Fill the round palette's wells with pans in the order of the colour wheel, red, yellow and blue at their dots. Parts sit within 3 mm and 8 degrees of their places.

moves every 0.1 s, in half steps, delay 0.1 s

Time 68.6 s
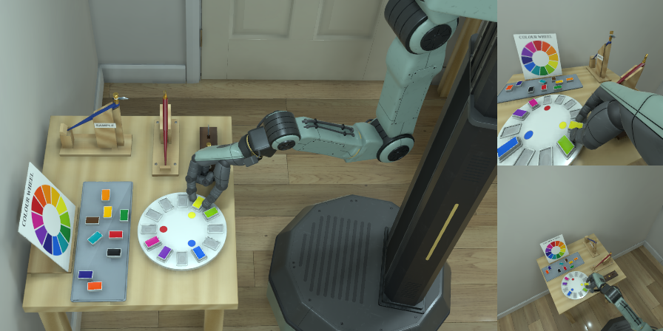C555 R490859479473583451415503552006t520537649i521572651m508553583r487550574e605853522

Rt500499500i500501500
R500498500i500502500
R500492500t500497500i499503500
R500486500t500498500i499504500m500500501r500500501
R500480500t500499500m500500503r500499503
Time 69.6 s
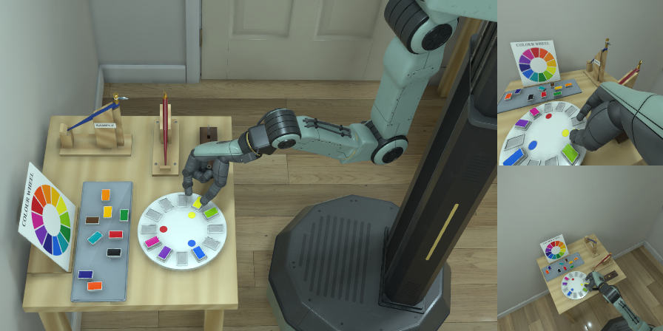C555 R488853477469582452419503559011t520535649i521577650m508552588r487549579e600853520

R447496467501536502500
R440498461499538502500
R437500458499538502500
R435500457501536502500
R435500457501536502500
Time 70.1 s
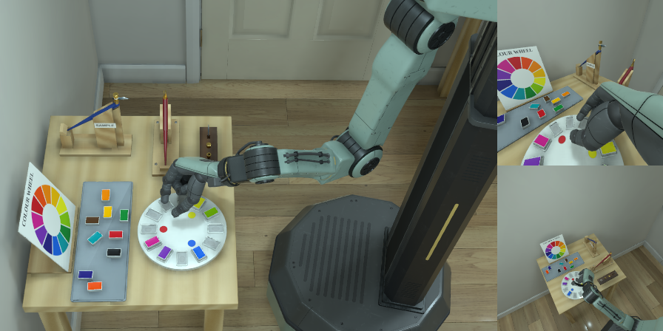C555 R475853470454581465441502581011t519535649i521577650m508553590r487549580e581851507

R436500460499536502500
R438500460499536504500
R440502461499534504500
R447506467499534502500
R456510471499534502500
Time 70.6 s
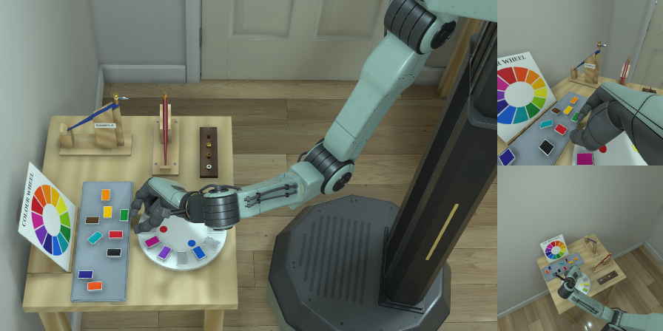C555 R455853458441580485476500597011t519535649i521577650m508553590r487549580e561841489

R469512477499528502500
R480508484500520500500
R488504492500512500500
hold
hold
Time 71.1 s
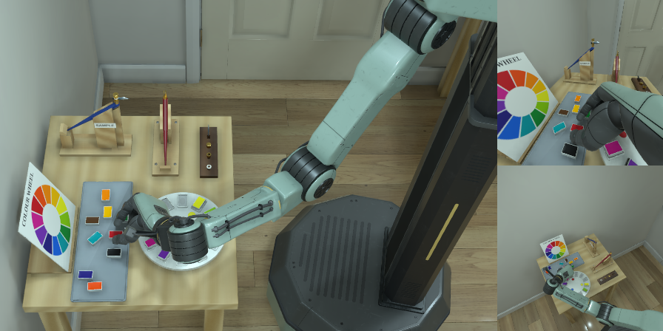C555 R446855453438579499499500600011t519535649i521577650m508553590r487549580e550830477

R502502501500500500500
hold
R500500500
hold
hold
R494510507
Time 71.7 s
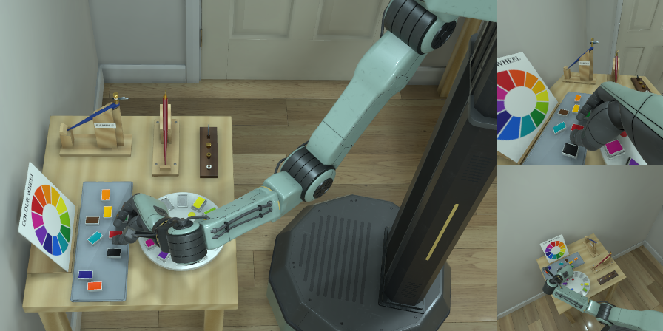C555 R446856453438579500499500600011t519535649i521577650m508553590r487549580e549830477

R486520513
R489524509
R497522503
R500518500
R500512500
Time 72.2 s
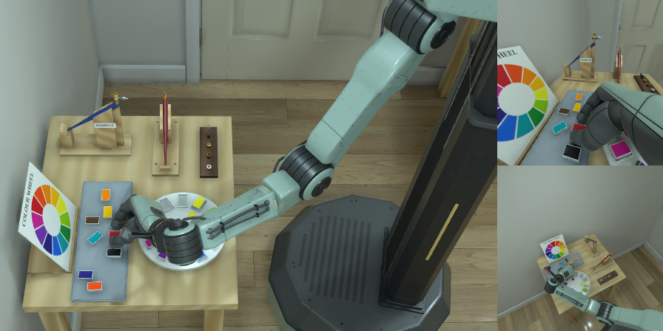C555 R444860455438579500499500600011t519535649i521577650m508553590r487549580e549830478

hold
hold
hold
R500502500t500504500i501495500
Rt500506500i501494500
Ri501494500
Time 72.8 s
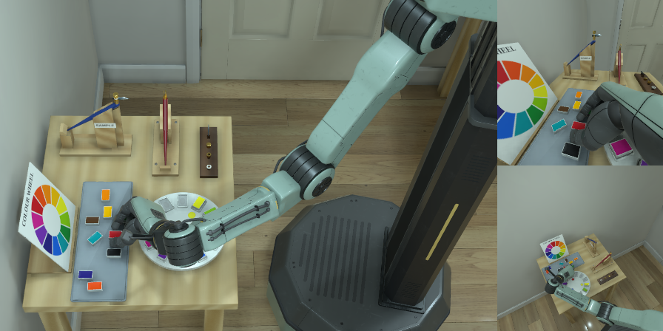C555 R444862455438579499499500600010t520535649i521576650m508553590r487549580e549830479

Rt499503500i500496500
Rt499504498i500495498m500500499r500500499
Rm500500496r500500497
R500498500r500500496
R500490500m500500496
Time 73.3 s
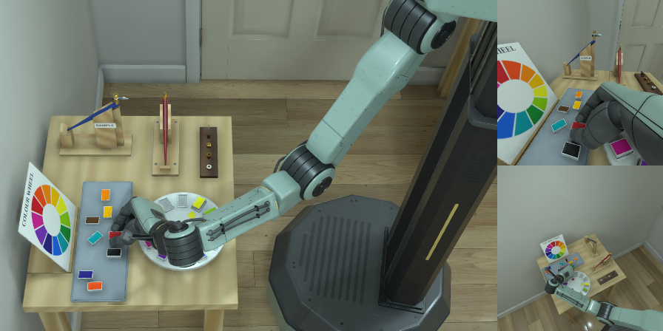C555 R444862455438579499499500600006t520537649i521572650m508553587r487549578e549830479

R500480500m500500496r500501497
R500474500
R515472504497500497500
R544468512488502492500
R563470519484502489500
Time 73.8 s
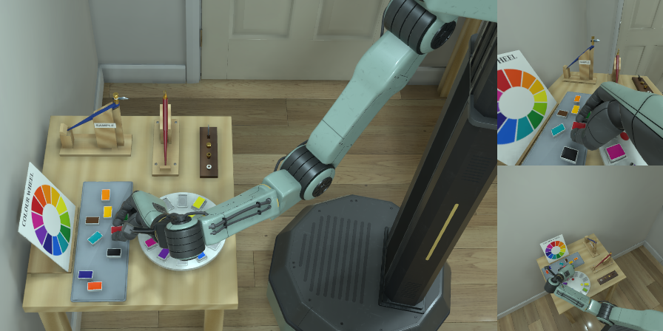C555 R447856455440580498499502600006t519538648i521572650m508553583r487550574e549831479

R571492522482502489500
R567514519484502489500
R540516511491502493500t501505499i500497499r500500499
hold
R502502501
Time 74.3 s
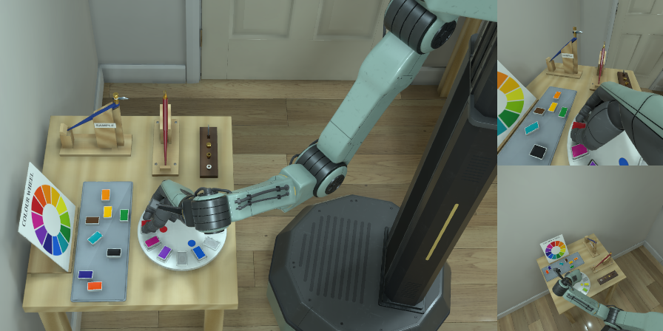C555 R462855459446583488502515599005t519538648i521572650m508553583r487550573e558838486

R500500500501500498500
R500500500
hold
hold
R500508500501508498500
R500516500501514498500
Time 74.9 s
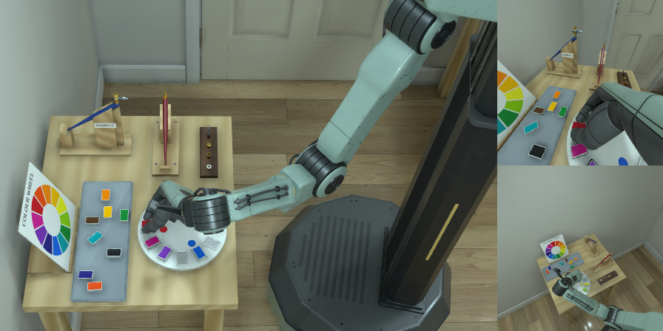C555 R462855459446584488502515599005t520538648i521572650m508553583r487550573e558838485

R498516499
R500512500
R501506502502500501500
R501502502504500499500
R501500498515498500500t502504499
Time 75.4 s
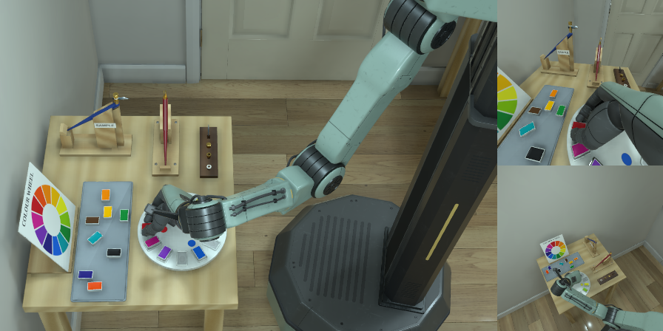C555 R462859460446584493508514599005t520538648i521572650m508553583r487550573e557837484

R500500494522498502500
R497502495516500502500
R498502499505500504500
R502502501499500510500
R504504501498500516500
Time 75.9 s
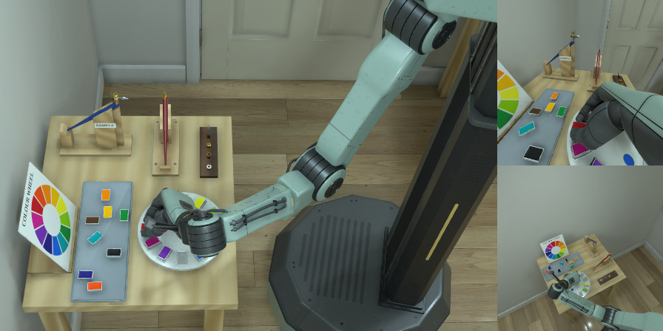C555 R462859459445584502507502600005t521538648i521572650m508553583r487550573e557836482

R502504501499500512500
hold
hold
hold
hold
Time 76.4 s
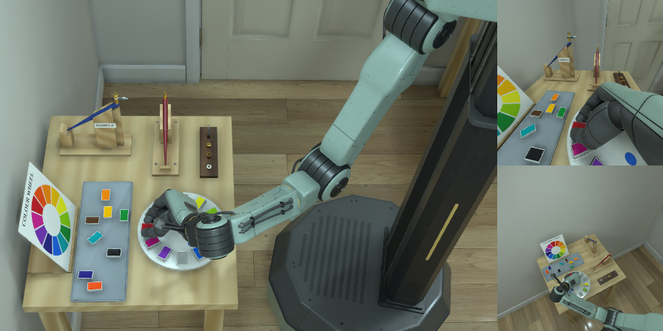C555 R462859459439579501507504600005t521538648i521572650m508553583r487550573e560838483

R500500500501500502500t500502500i500498500
R500500500501500504500t501500500i500499500
Rt500499500i500501500
hold
R500500500t500499500i500501500
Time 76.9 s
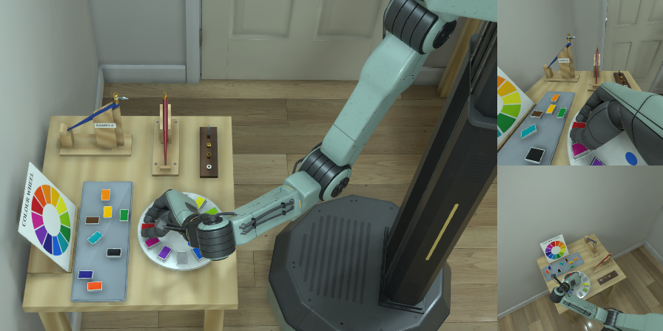C555 R462859459437578502507503600006t521538649i521573650m508553583r487550573e560838484

R500498500t500499500i500502500
R500492500t500498500
R500486500i500503500m500500502r500499502
R500480500t499499500i499502500m500499504r500499504
R497474503m500499504r500499505
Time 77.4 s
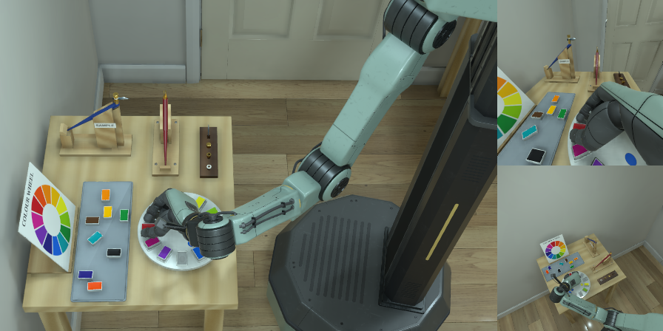C555 R462858459437578502507503600010t520535648i521576650m508553583r487549573e560838483

R475476516503494497500m500499504r500500504
R453484528504490493500i500501500m500500503
R445500533504490493500
R453514528504490495500r500500501
R473512515
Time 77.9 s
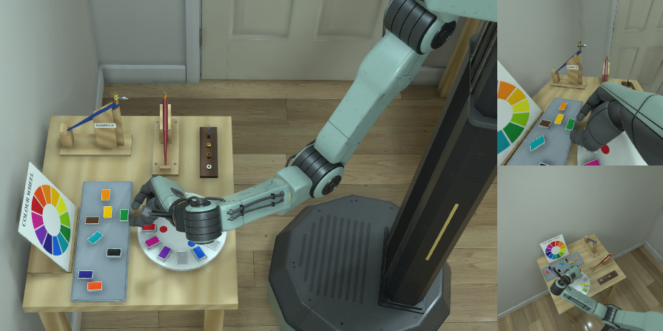C555 R454854464441580500501501600011t520535648i521578650m508552589r487549579e555836484

R493504504
hold
hold
hold
hold
hold
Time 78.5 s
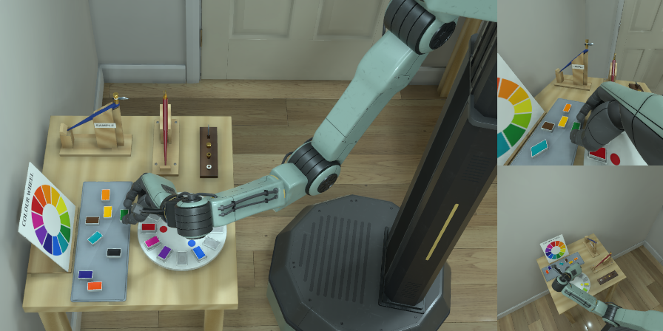C555 R451855466441581499499500600011t520535648i521578650m508552589r487549580e554836485

R497504503t500496500i500503500
R492508506t500493500i499506500
R490512508
R492514508
R495518505
R498520501
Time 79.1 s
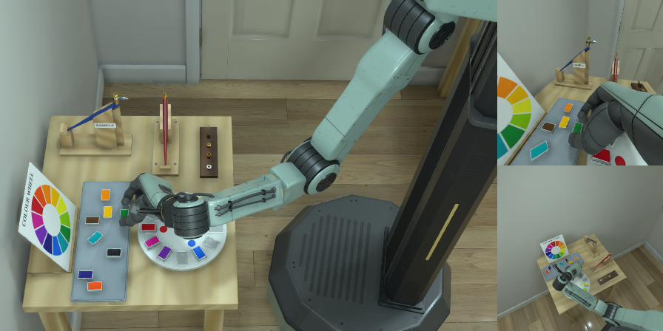C555 R449858468441581499499500600020t520528648i520583650m508552589r487549580e553836486

R500518500
R500512500
R500506500
hold
hold
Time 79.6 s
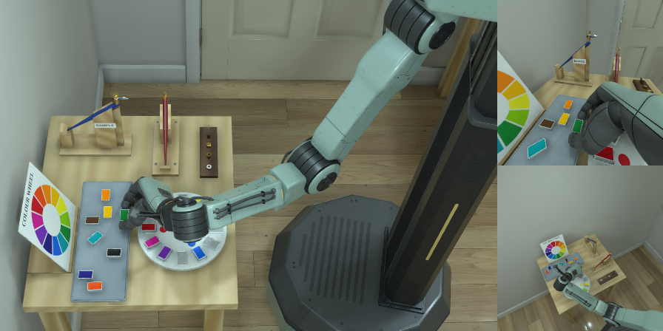C555 R448862468441581499499500600020t520528648i520584650m508552589r487549580e554837487

Rt499504500i500495500
Rt500505500i501494500
Ri501494500
Rt499504500i501494500
Rt499502500i500496499
Rt499503499i500496498m500500497r500500497
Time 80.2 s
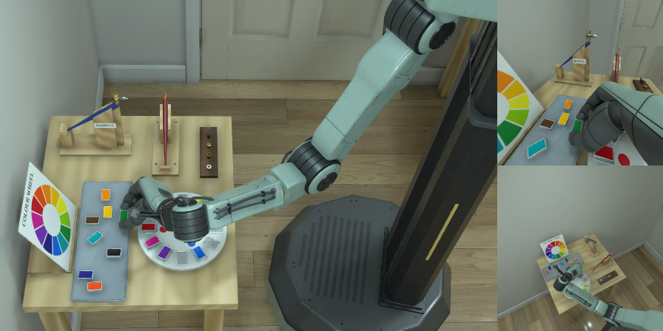C555 R448862468441581499499500600014t520531649i521578651m508552589r487549580e554837487

R500498500m500500496r500500496
R500490500
R500480500t500504499i500497500m500500497r500501497
R500474500
R502474501500494500500
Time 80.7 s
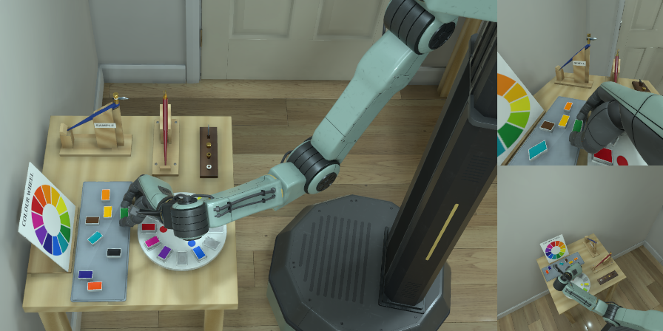C555 R449859468441581499499500600015t519531648i520578650m508552584r487549575e554836487

R508476500501486498500m500500498r500500499
R518478501501478496500
R527480501501470496500
R533484501501464496500
R540492499499464496500
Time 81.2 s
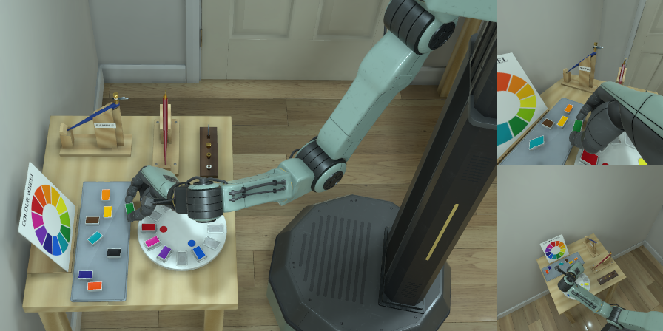C555 R453853467445583488479500598014t519531648i520578650m509552582r487549574e558840490

R544498498499464496500
R544500498501464496500
R544500498501464496500
R544500498501464496500
R542500497499464496500
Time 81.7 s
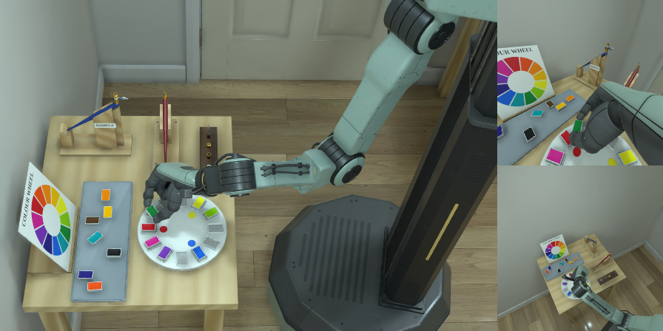C555 R466852466456585471446501584014t519531648i520578650m509552582r487549574e571847500

R542500497499464496500
R545500496501464496500
R545500496502464494500t502504500
R543500495500464494500
R542500497499464496500
